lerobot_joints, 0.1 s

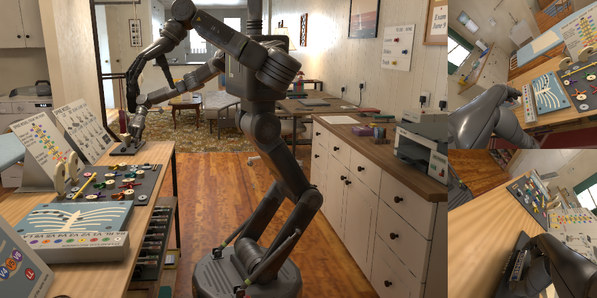R joints 35 59 -46 46 118 -66 -112, 413 -524 807, 19 -5 -98, 35 94 2, 44, tips 15 7 124, 15 88 125, 6 45 63, -10 43 56, -22 41 51. L joints 73 70 -45 111 72 -90 35, 424 355 1185, 0 1 -100, -100 0 0, 96, tips 15 12 123, 21 -106 124, 4 -106 125, -13 -107 122, -28 -104 102. Torso joints 367. Base. Camera 557 1439 1297, -29 -92 -27, -95 31 -2
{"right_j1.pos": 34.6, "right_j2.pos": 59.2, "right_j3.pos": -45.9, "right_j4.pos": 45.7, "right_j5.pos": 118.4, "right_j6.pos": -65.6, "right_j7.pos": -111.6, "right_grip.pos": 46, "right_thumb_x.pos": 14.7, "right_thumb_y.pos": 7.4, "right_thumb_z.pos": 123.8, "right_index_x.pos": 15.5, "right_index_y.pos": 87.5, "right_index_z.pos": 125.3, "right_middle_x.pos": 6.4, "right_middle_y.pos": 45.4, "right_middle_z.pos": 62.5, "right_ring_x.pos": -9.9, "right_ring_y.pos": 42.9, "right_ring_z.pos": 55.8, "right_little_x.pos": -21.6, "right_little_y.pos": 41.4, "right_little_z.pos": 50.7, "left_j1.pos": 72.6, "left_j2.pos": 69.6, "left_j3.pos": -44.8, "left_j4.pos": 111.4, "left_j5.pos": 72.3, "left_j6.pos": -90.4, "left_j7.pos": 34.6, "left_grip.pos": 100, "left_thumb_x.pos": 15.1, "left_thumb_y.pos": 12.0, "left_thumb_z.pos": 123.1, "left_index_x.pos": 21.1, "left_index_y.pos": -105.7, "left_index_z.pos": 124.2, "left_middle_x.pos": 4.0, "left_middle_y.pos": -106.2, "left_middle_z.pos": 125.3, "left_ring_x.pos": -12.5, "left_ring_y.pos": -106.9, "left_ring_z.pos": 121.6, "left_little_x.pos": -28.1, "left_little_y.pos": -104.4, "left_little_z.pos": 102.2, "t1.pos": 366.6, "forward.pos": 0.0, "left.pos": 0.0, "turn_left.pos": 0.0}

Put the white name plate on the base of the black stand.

{"right_j1.pos": 34.6, "right_j2.pos": 59.5, "right_j3.pos": -45.8, "right_j4.pos": 46.1, "right_j5.pos": 118.4, "right_j6.pos": -65.6, "right_j7.pos": -111.3, "right_grip.pos": 47, "right_thumb_x.pos": 14.6, "right_thumb_y.pos": 6.6, "right_thumb_z.pos": 123.8, "right_index_x.pos": 15.4, "right_index_y.pos": 88.6, "right_index_z.pos": 125.3, "right_middle_x.pos": 6.4, "right_middle_y.pos": 45.0, "right_middle_z.pos": 62.7, "right_ring_x.pos": -10.2, "right_ring_y.pos": 42.3, "right_ring_z.pos": 56.0, "right_little_x.pos": -21.0, "right_little_y.pos": 40.9, "right_little_z.pos": 51.6, "left_j1.pos": 72.6, "left_j2.pos": 69.6, "left_j3.pos": -44.8, "left_j4.pos": 111.3, "left_j5.pos": 72.3, "left_j6.pos": -90.4, "left_j7.pos": 34.6, "left_grip.pos": 100, "left_thumb_x.pos": 15.1, "left_thumb_y.pos": 12.0, "left_thumb_z.pos": 123.1, "left_index_x.pos": 21.1, "left_index_y.pos": -105.7, "left_index_z.pos": 124.2, "left_middle_x.pos": 4.0, "left_middle_y.pos": -106.2, "left_middle_z.pos": 125.3, "left_ring_x.pos": -12.5, "left_ring_y.pos": -106.9, "left_ring_z.pos": 121.6, "left_little_x.pos": -28.1, "left_little_y.pos": -104.4, "left_little_z.pos": 102.2, "t1.pos": 366.6, "forward.pos": 0.1, "left.pos": 0.0, "turn_left.pos": 0.0}
